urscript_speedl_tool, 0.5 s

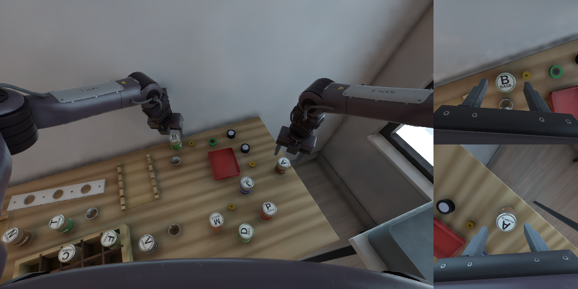R 255 634 391, 0 100 0, 91 0 -42, 66. L -176 628 501, 2 95 31, 100 0 -6, 66. Base. Head 0 55. Camera 748, 0 82 57, 100 0 0

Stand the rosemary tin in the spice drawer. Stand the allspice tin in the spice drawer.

speedl(in_tool([-0.001, 0.000, 0.017, 0.00, 0.00, 0.00]), a=5) # right
rq_move(103) # right
speedl(in_tool([-0.007, 0.000, 0.028, 0.01, 0.00, -0.03]), a=5) # left
rq_move(101) # left
set_base([0.000, 0.000, 0.000])
set_head([0.00, 0.00])
